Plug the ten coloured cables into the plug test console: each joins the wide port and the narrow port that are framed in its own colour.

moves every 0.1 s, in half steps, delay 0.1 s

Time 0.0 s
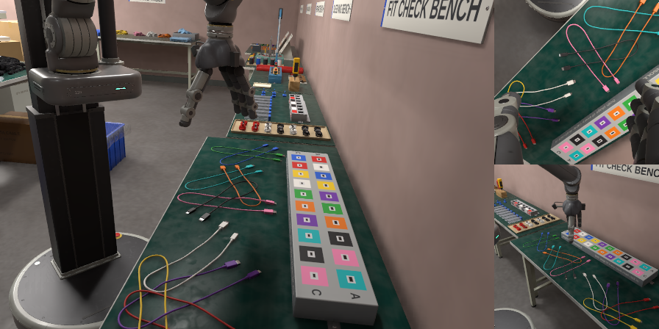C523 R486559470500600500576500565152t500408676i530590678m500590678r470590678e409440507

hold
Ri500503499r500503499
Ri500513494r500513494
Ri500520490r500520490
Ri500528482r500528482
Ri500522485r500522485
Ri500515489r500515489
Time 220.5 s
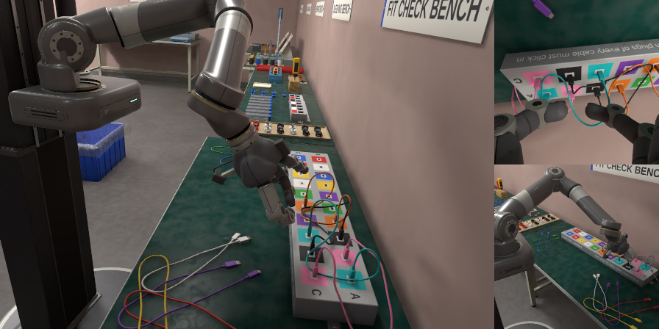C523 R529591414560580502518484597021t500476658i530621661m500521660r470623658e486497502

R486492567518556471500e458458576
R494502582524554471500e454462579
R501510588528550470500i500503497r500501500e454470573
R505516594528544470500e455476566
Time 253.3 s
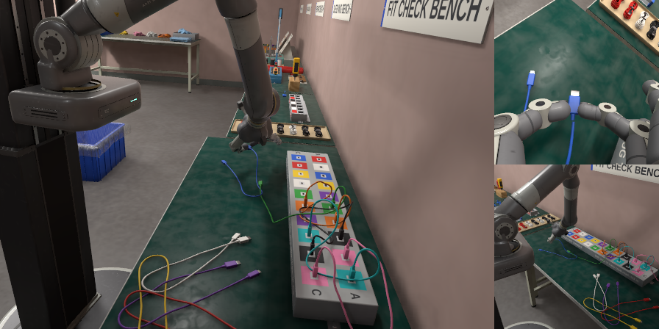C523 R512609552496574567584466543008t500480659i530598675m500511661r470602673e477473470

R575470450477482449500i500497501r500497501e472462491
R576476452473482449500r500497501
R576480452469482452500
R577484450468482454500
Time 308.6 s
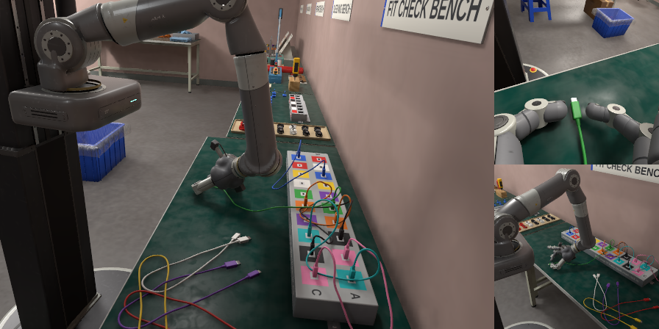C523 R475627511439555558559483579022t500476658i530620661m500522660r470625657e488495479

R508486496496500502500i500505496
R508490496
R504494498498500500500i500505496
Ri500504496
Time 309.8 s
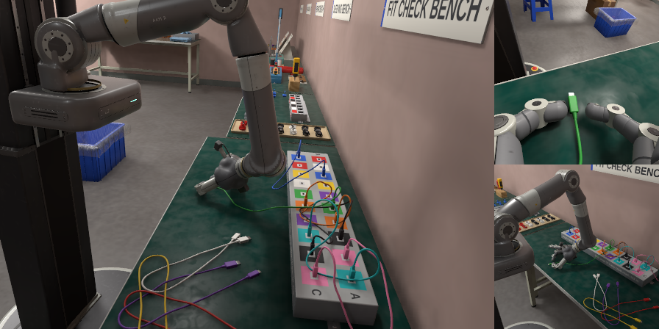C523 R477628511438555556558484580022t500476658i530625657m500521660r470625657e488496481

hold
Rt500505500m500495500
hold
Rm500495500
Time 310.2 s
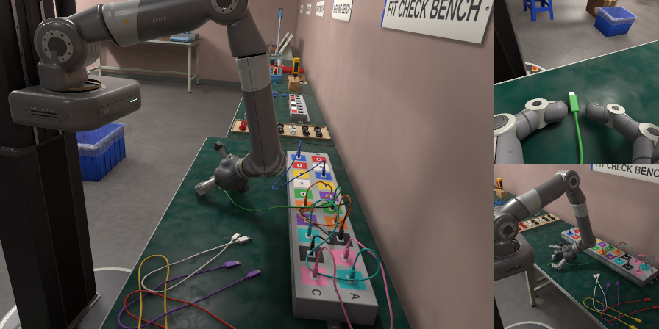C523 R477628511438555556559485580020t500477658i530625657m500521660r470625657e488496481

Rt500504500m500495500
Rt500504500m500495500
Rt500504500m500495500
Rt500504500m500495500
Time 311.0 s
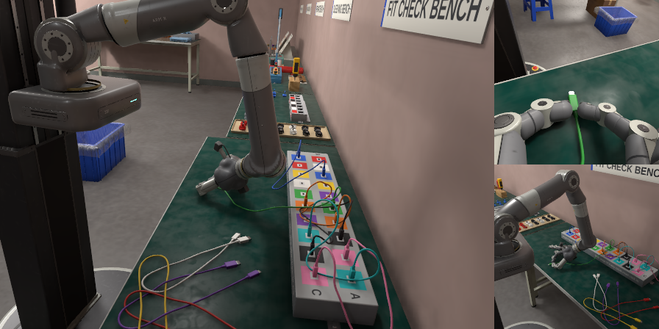C523 R477628511438556556558485580005t500482659i530625657m500511661r470625657e488496481

Rt500504496i500493506m500492494r500493506
Ri500493506r500492507
Rt500506497i500492506m500492496r500492506
Ri500492506r500492506
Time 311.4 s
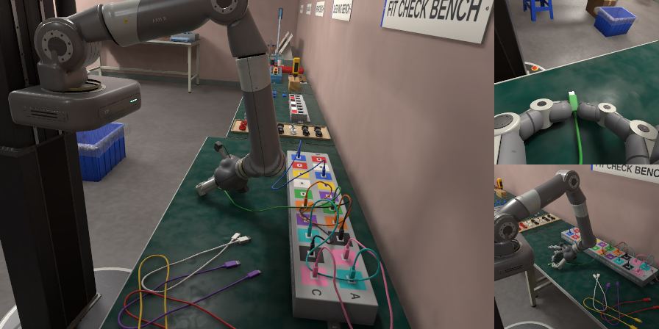C523 R477628511439556556558484580006t500482658i530619662m500511660r470621660e488496481

Ri500492506r500492506
Ri500492505r500492506
R500492500t500508496i500492505m500488494
R502466498t500511494m500484490r500492506
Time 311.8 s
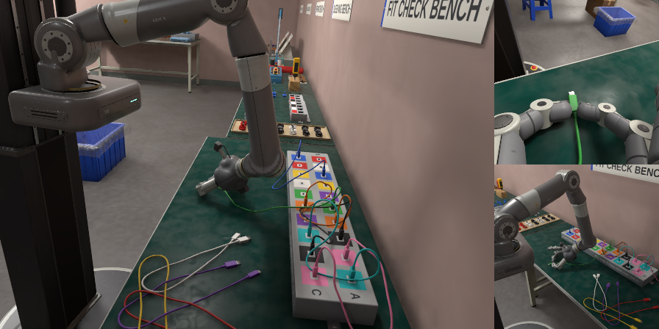C523 R477628511439556556559484579005t500482658i530610669m500511660r470618663e488496481

R510442493494498496500t500512494i500493504m500483490r500492505
R521428487479498485500t500510495i500493503m500487493r500492505e458402538
R531426482467498474500t500509495i500494503m500489494r500492505e437382559
R539430480460494466500t500510494i500495502m500487493r500492505e422380568
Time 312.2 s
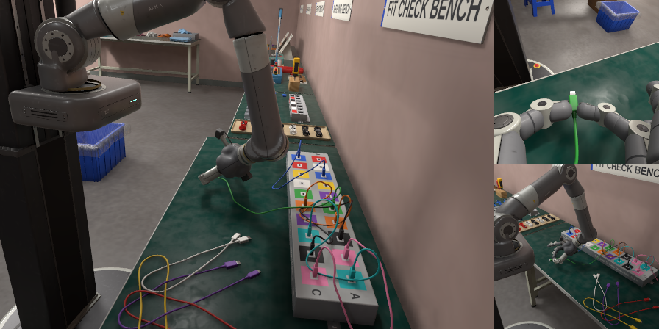C523 R480617509442563552557486581005t500482659i530601674m500510660r470608670e483483484

R545438476458490458500t500511493i500496502m500485491r500493504e412392571
R551446471460484454500t500512492m500484490r500496502e409408563
R552450469464478454500m500483490e413424551
R556452467469474452500r500498500e416436537
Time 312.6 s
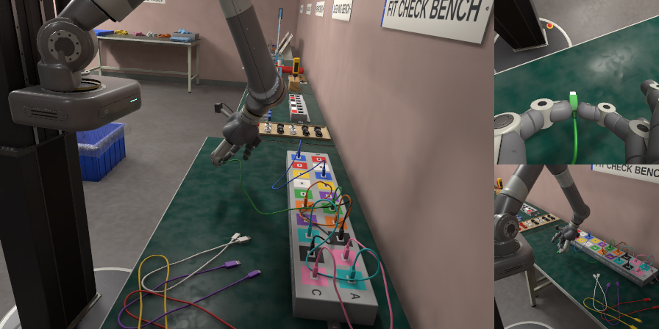C523 R490604503463589525549495587005t500482659i530596676m500510660r470600675e464458498

R560456465473472449500i500499500r500498501
R562462465479472447500
R564466465485474445500r500497501
R566470462489476443500
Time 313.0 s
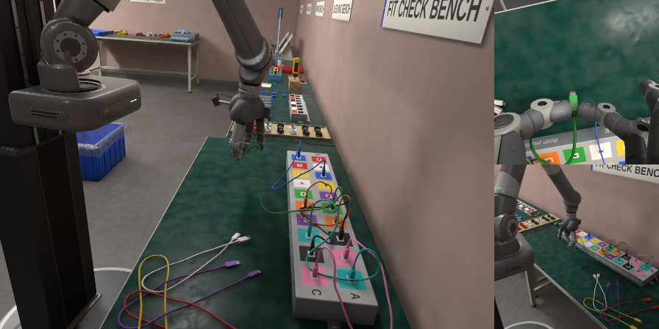C523 R506593494503600502527498596005t500482659i530594676m500510660r470598675e444444501

R560478465493478448500
R543488476496486464500
R529498484499494476500
R523500489501496482500m500484491
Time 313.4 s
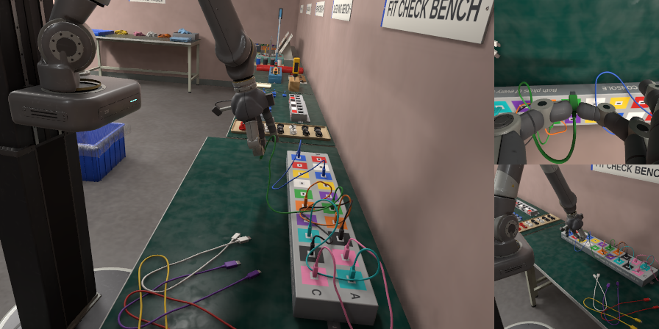C523 R517589488532595500514496599005t500482659i530594676m500510660r470595676e442440493

R521500487501496484500
R521500487501496482500t500511493m500486492r500499500
R522498491503496482500
R531504488503496482500t500509494m500488494
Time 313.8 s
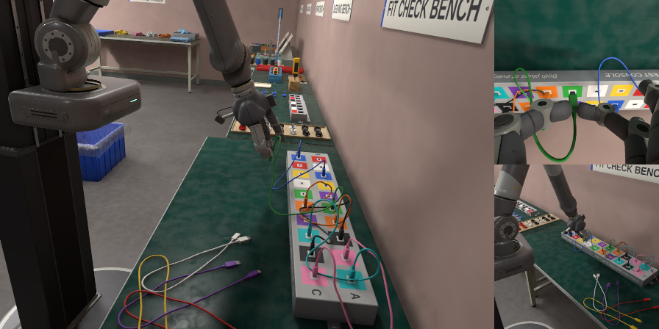C523 R522589485545589501510494599005t500482659i530594676m500510660r470594676e444441481

R559526483505496476500t500508495i500499500m500490495
R581550484507498474500t500509494m500489494
R579568488505498484500t500510493i500501500m500487492r500501500
R564574497502498494500t500512493i500501500m500484490
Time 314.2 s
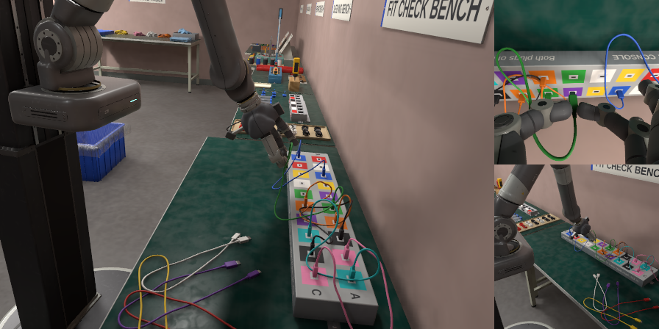C523 R535594482559581505507489599005t500482659i530593676m500510660r470594676e454449465

R544566502m500482489
R528550503t500513492
R512526499
R502508500t500513492
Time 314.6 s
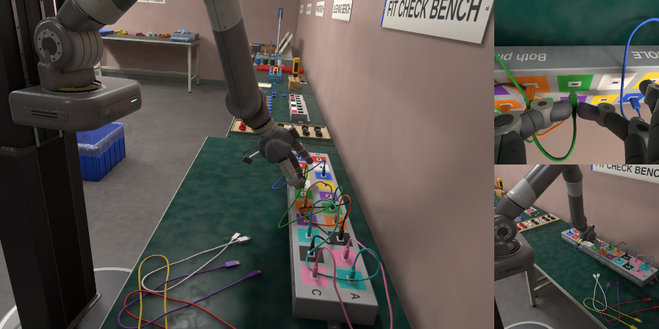C523 R546608482561579506506488599005t500482659i530595676m500510660r470595676e468463461

Rt500510494i500499500m500487493r500499501
Rt500507496m500491495
hold
R500502504500494504500
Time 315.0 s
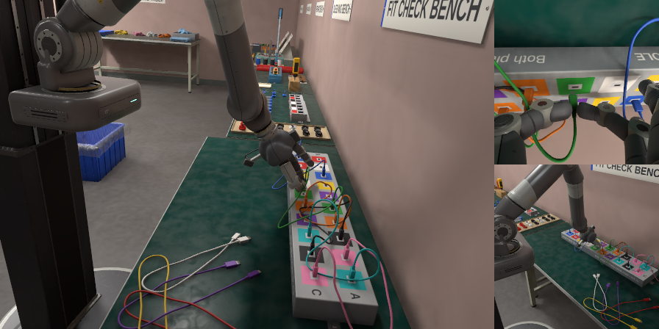C523 R546609482561579506506488599005t500482659i530593676m500510660r470594677e468464461

R500506508498492506500i500501500
R500506504
R500506502500498500500
R500506500
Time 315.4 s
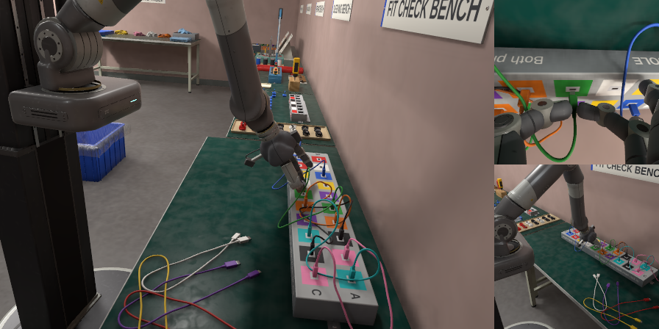C523 R546610483559581507503489599005t500482659i530594676m500510660r470594677e469464461

R500506500
R500506502
R500506500r500501499
Rt500509495m500489494
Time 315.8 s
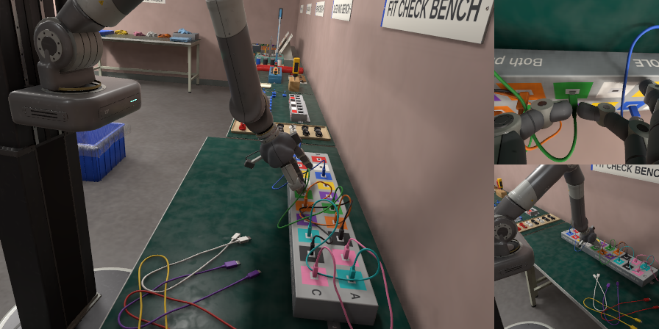C523 R546611483559580508502489599005t500482659i530594676m500510660r470594677e470465461

Rt500510495m500487493
Rt500511494m500485491
Rt500512493m500483490
R498504502t500516491i500502499m500477485r500502499
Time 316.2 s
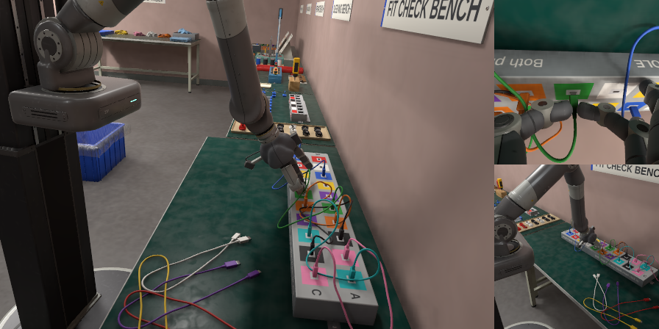C523 R547612483559580508502489599005t500482659i530594676m500510661r470595676e470466461

R498508502t500522485i500503499m500468475r500503499e503508490
R498512500502500498500t500524484i500502499m500466473r500501500e507514480
R498518500504496498500i500499500e506522464
R498524502508494498500t500524483m500466473r500498501e506530454
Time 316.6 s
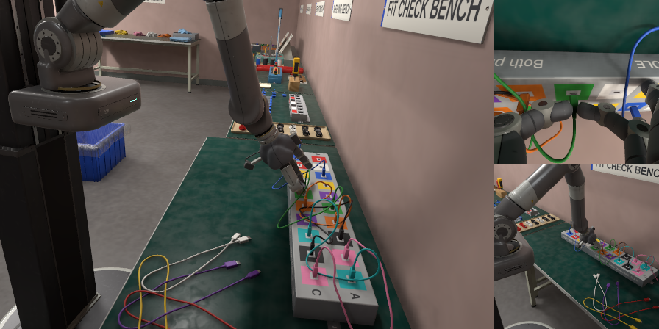C523 R546612483560580508502489599004t500482659i530597675m500510661r470597675e470466459

R498526502510494499500e506532454
R498524502508494500500e506528462
R498524504e507524474
R498522504t500523485m500464470r500499500
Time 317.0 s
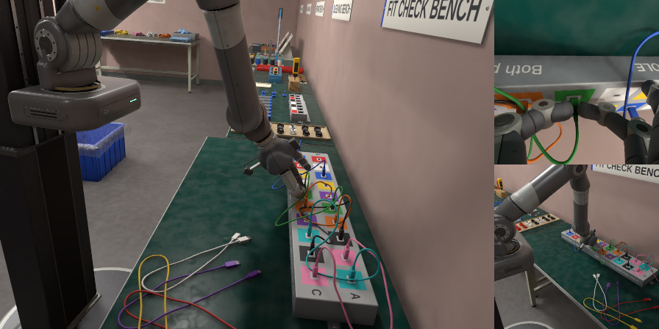C523 R546614483561578515498482598004t500484658i530597675m500512663r470595676e470472448

hold
R498514506
R498502506
R498494506
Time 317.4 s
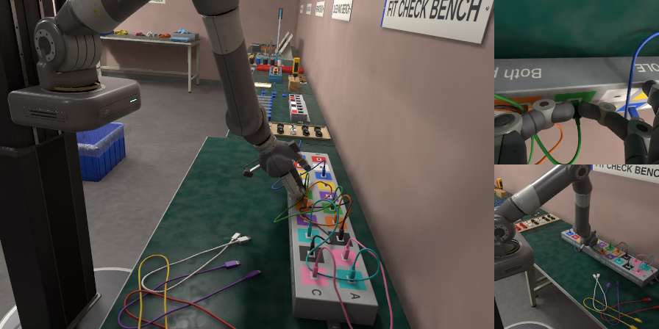C523 R546615482561577516498481598004t500485657i530598674m500512663r470594676e470472446

R500494506i500497502m500463467
hold
Rt500524484m500462466
R500496504
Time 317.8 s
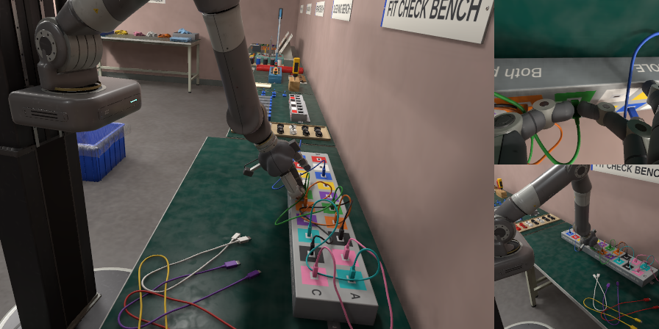C523 R546615483560578516498481598003t500484658i530598675m500511664r470594676e469471447

Rt500523485i500498501m500464470r500501500
R500498502t500514490i500506497m500476478r500511495
R500500502t500500497i500518490m500497491r500517491
Rt500492499i500523485m500510495r500522486
R496494498t500491500i500522484m500511496r500520486
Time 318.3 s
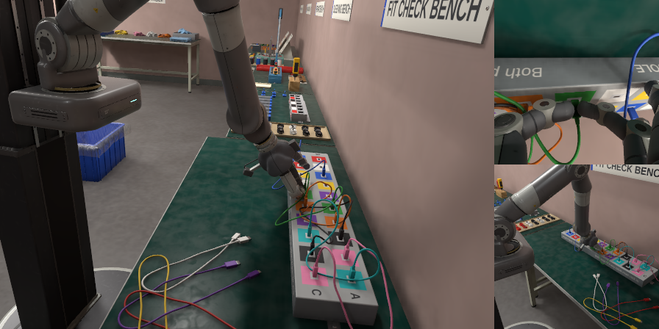C523 R546615483560578516498482598004t500484658i530609669m500512662r470606670e470471448

R481476487t500491501i500512491m500512499r500515489
R468458472500500500500t500496501i500506495m500505501
R459444448t500499500r500503497
R452438430502502500500
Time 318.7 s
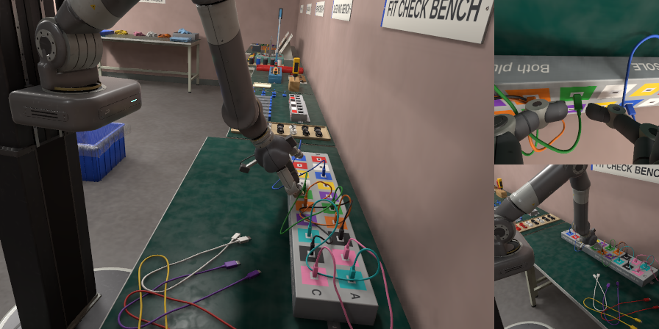C523 R542610480561578515497483598023t500476658i530624657m500522659r470624658e465466446

R452438422506506502500r500502498
R452444428514516501500r500504496
R455460450528532503500
R458478470540544504500
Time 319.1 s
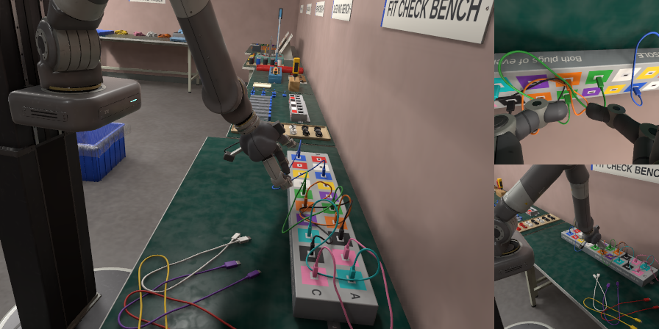C523 R532596464561578515504478597022t500476658i530624657m500522660r470622660e446456435

R461492476546550504500
R463500476546550502500
R464506470546550502500
R464512468548548503500
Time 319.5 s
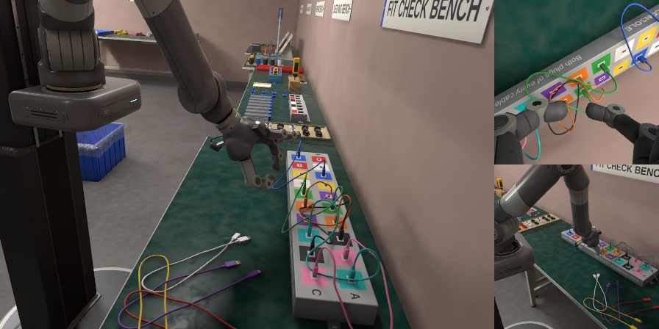C523 R523593458565574517538449578022t500476658i530624657m500522660r470622659e432458420

R464518464548546503500
R466522460548546503500
R466524458548544503500
R466524454548544503500
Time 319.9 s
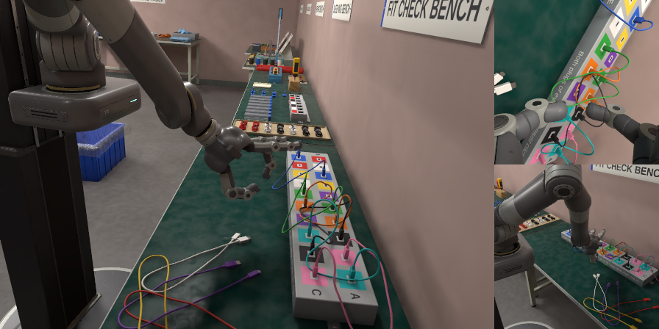C523 R515597450570570518561429535022t500476658i530624657m500522660r470622659e416472402

R463528450548544505500
R465530450550542505500
R467530450550540503500
R467530446550540505500
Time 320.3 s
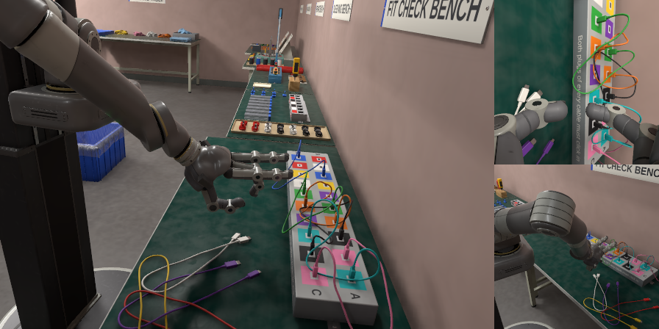C523 R507603439573565519568428484022t500476658i530624657m500522660r470622659e393490390

R467532446550540505500
R467534446550540505500
R467534444552538505500
R469534444550536505500
